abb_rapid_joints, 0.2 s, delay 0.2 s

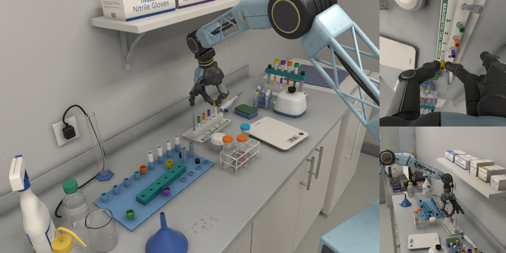R joints -20 42 -21 76 -1 61 -21, 862 39 1037, 7 -24 -97, 90 44 -4, 7, tips 0 -17 175, 30 94 176, 0 13 177, -30 108 170. Torso joints 479. Base. Camera -105 710 1592, 76 -43 -50, -52 -85 -5
MoveAbsJ [-20.0,41.9,-20.7,75.9,-0.5,60.9,-21.3], vmax, fine, tool0;
g_MoveTo 6.8;
Set_thumb [0.0,-16.6,175.1];
Set_index [30.3,94.3,175.9];
Set_middle [0.0,13.5,177.1];
Set_ring [-30.3,108.0,170.3];
Set_torso [478.9];
Set_base [0.0,0.0,0.0];

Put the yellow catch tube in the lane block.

MoveAbsJ [-13.6,46.4,-17.5,67.1,4.2,65.0,-32.0], vmax, fine, tool0;
g_MoveTo 0.0;
Set_thumb [0.0,-9.5,172.5];
Set_index [30.3,95.1,176.0];
Set_middle [0.0,1.0,172.2];
Set_ring [-30.3,107.6,170.8];
Set_torso [480.3];
Set_base [0.1,0.0,0.0];
